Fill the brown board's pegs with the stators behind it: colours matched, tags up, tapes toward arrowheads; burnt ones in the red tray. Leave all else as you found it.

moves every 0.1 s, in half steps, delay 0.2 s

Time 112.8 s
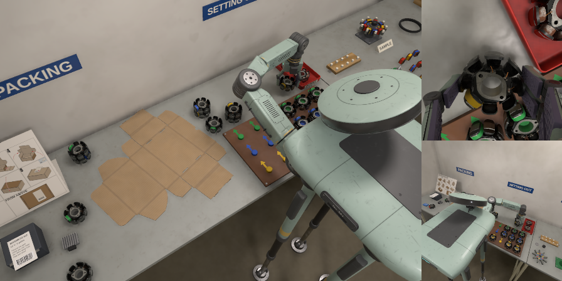C555 R601783544500600500600500496082e539723479

R623480477500552500500
R607496479500546500500
R576502485500532500500
R542502491500518497500
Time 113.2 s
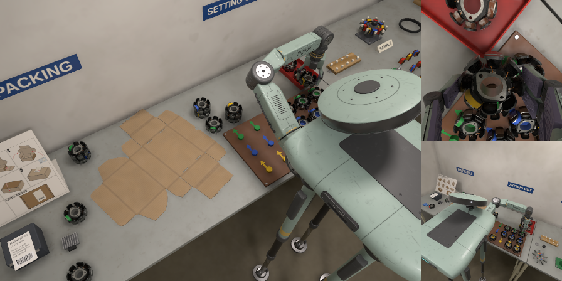C555 R626778540499600500592501461082e553721487

hold
R500498500500500500500
hold
R500498500
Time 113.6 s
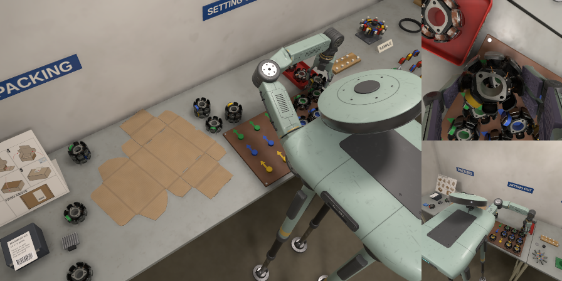C555 R631778539500600500588500453082e556722488

hold
B500503500
B500507500
B500512500
B500515500
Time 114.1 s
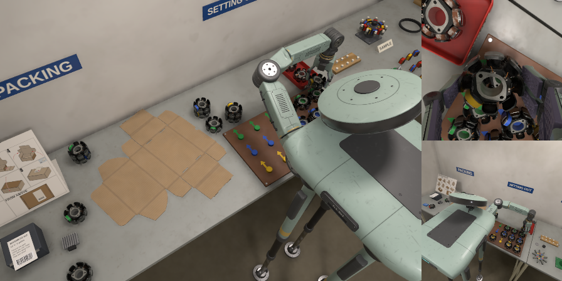C555 R631778539500600500589500454082e556722488

B500519500
B500522500
B501525500
B501528500
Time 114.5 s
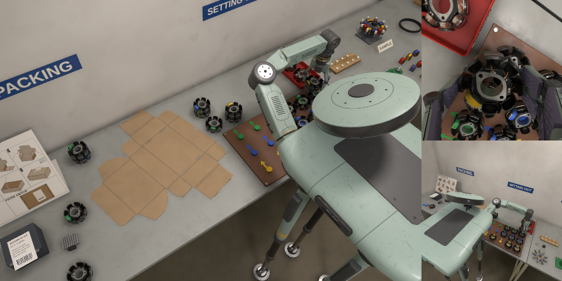C555 R625778534500600500589500454082e549722484

B501532500
B500534500
B500537500
B500538500
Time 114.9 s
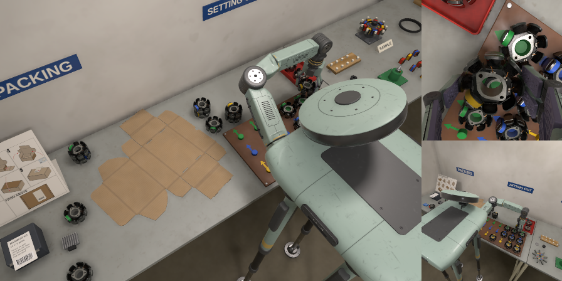C555 R616778529500600500589500454082e541722479

B501540500
B501541500
B500543500
B500543500
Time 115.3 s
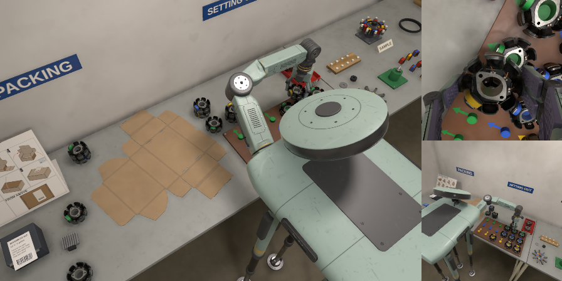C555 R602778520500600500589500454082e527722469

B501544500
B501544499
B501544499
B500543500
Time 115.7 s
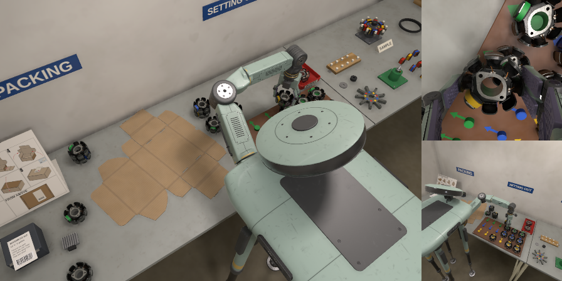C555 R586778509500600500589500454082e511722459

B500542500
B500542500
B501542500
B501539500
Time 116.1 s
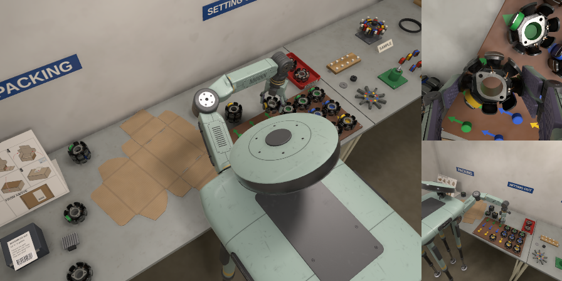C555 R568778498500600500589500453082e491722446

B501537500
B500534500
B500532500
B500530500
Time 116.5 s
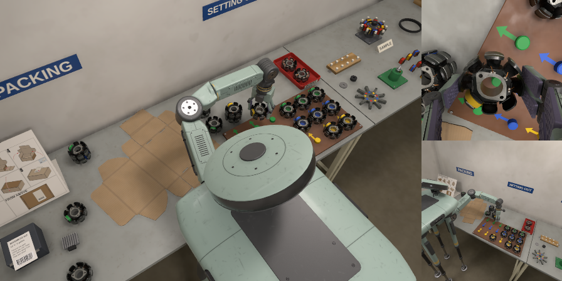C555 R554778489500600500589500453082e477722438

B500526500
B500523500
B501520500
B501516500
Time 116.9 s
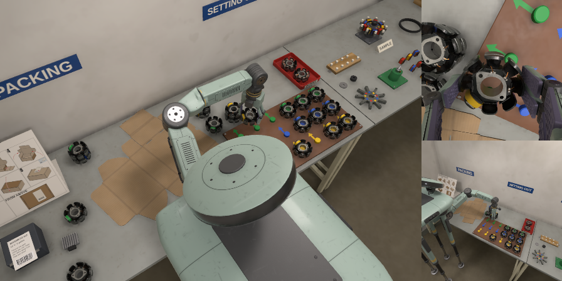C555 R544778482500600500589500453082e468722431

B500513500
B500509500
B500505500
hold
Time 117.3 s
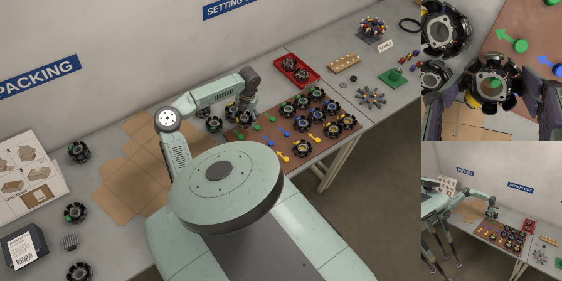C555 R538778479500600500589500453082e463722429

hold
hold
hold
R507496484500510500500
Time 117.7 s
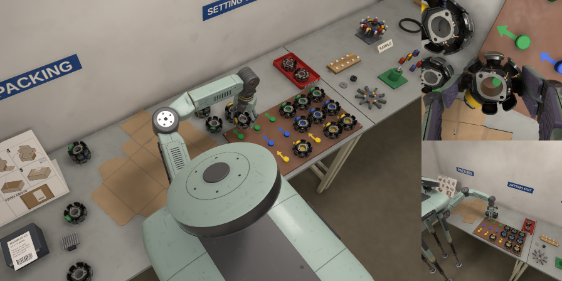C555 R537778478500600500589500453082e462722428

R518494464500524500500
R533490437500542500500
R544488414500558500500
R551490399500566500500
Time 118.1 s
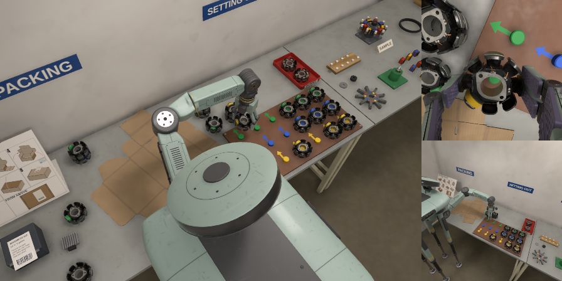C555 R540778473500600500582500443082e462721428

R554494393499572501500
R554506393497572500500
R555522395497570500500
R554540396497570500500
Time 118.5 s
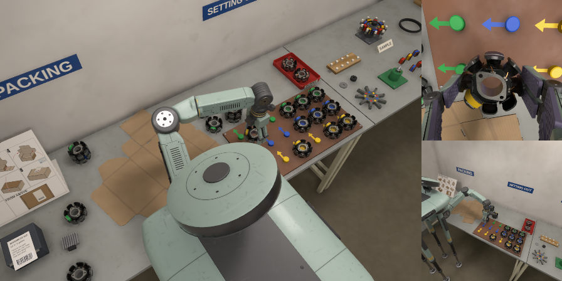C555 R551777451499600501543501410082e465721429

R550554403499566499500
R537548427499548499500
R522530454500530500500
R511512480499514499500
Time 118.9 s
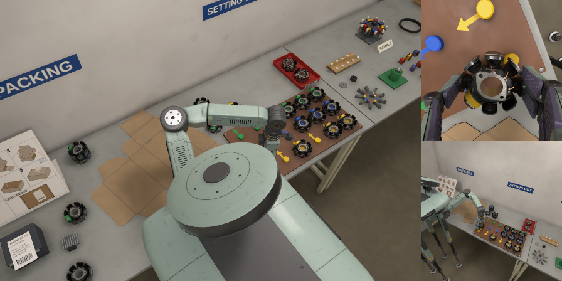C555 R562786430500600500495500400082e473726433

R504504493
R500498500
hold
hold
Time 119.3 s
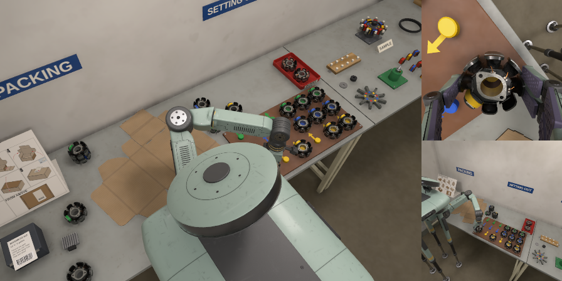C555 R564789425500600500486500401082e474728434

hold
R500512500
R500526500
R501528501
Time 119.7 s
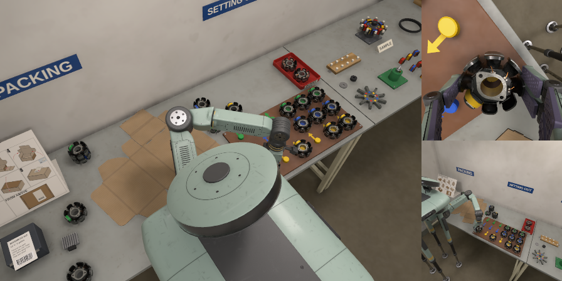C555 R564790426500600500486500401082e474728434

R501520501
R500510500
hold
hold
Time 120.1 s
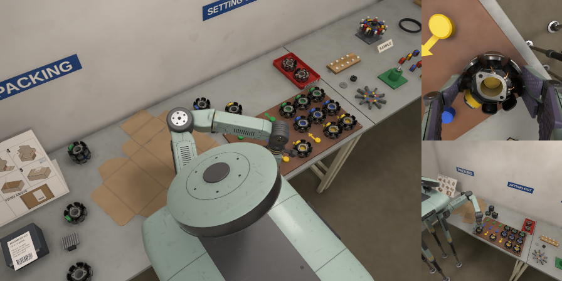C555 R564795426500600500486500401082e474730434

R500502500500500500511
hold
R500500500
hold
hold
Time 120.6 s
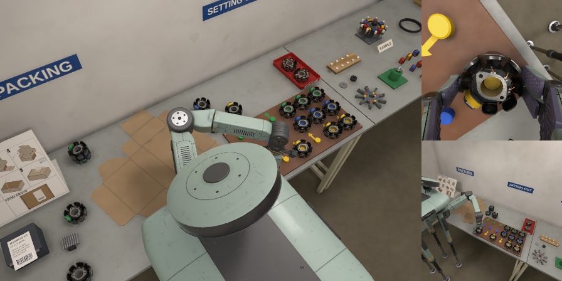C555 R564795426500600500486500401087e474730435

hold
R492490500
R476470502
R448450505
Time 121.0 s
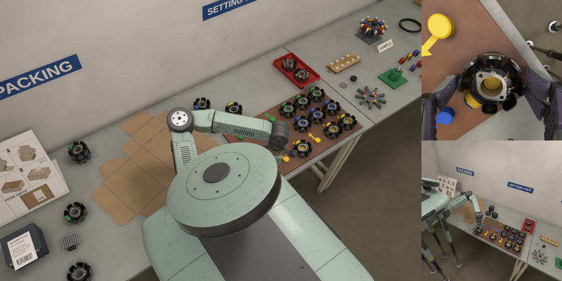C555 R564794426500600500486500401093e474730434

R414436508500498500500e415484464
R388438512
R373458513499498501500
R370478513499496501500
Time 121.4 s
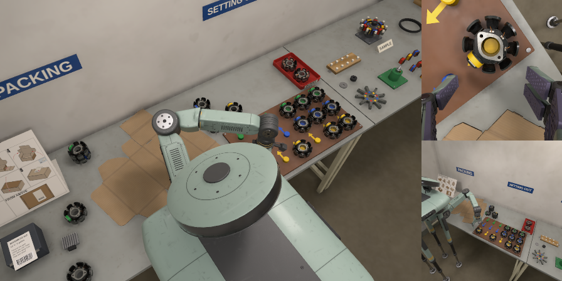C555 R547782427501600500487501401093e456726427

R367488513
R366492512500498503500
R370496513500498503500e405514402
R370496513499498501500e416500391
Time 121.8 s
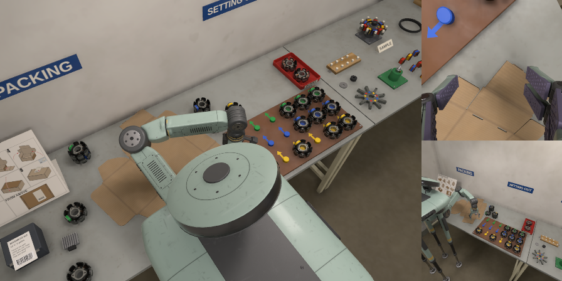C555 R518778430501600500489501401093e431731409

R364496513499496501500e425504385
R367498513e440492383
R367498513e453498390
R367498513500498503500e464486390
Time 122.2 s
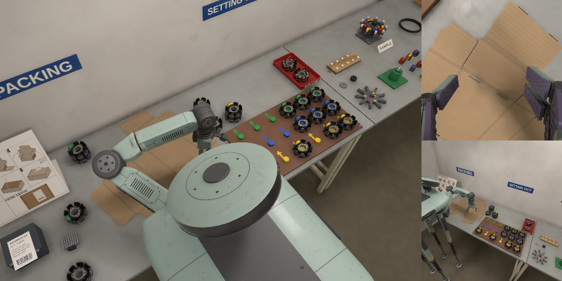C555 R493778432501600500491500400093e417732391

R370500513e476490404
R364498513500496503500e482502418
R367500513e486512434
R369502515500496500500e496486438
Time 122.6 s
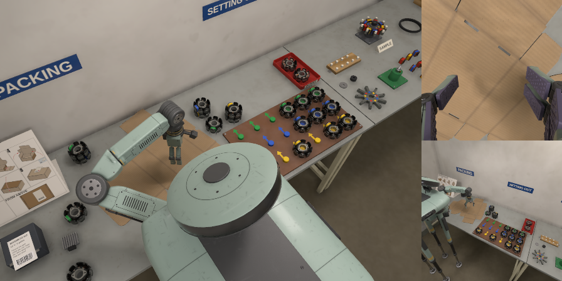C555 R465777435500600500492500400093e409730368

R366502515e499486449
R369502515
R372504515500498503500
R369506515500496503500
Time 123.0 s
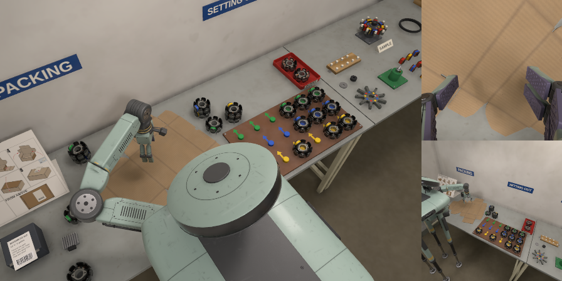C555 R432777438501600500494500400093e407731352

R369506515
R369506515501498501500
R369508515501498501500
R367508516500496503500
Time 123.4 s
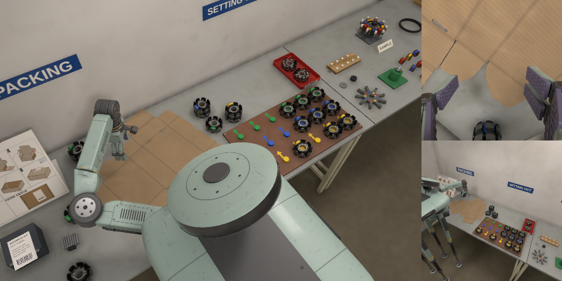C555 R404778441501600500496500400093e406734352

R372508517
R370508516500498503500
R379510516
R400510514500498503500
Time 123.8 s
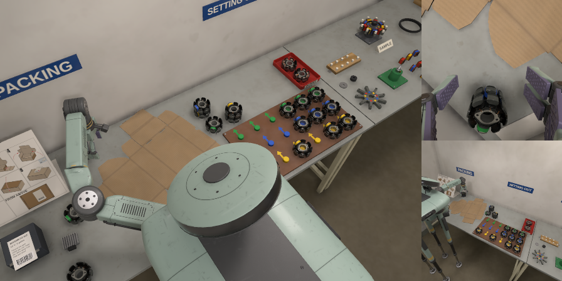C555 R378779443501600500497500400093e407735358

R429510512
R459508508501498504500
hold
R499502504
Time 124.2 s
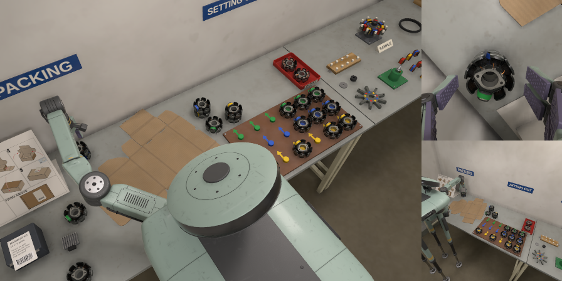C555 R359781445501600500499500400093e409736371

hold
R501502504500500500500
hold
hold
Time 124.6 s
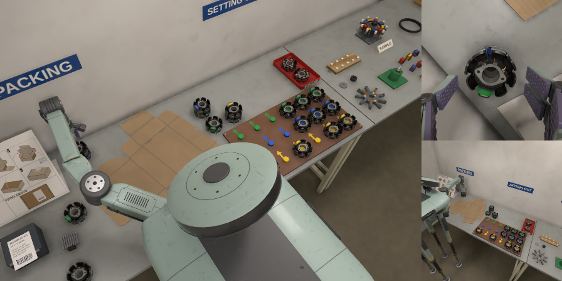C555 R358782445500600500499500400093e409736372

R500518500
R500536500
R499542501
R500534500
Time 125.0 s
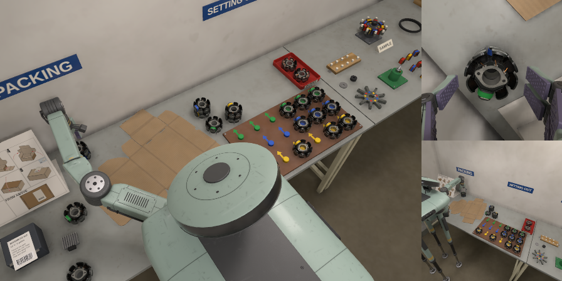C555 R358786445500600500499500400093e408738372

R500520500
hold
hold
hold
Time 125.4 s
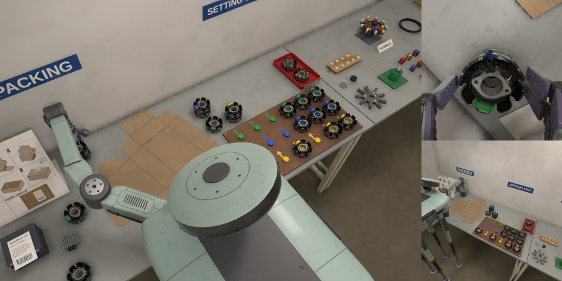C555 R358790446500600500499500400093e408740371

R500500500500500500479
hold
hold
hold
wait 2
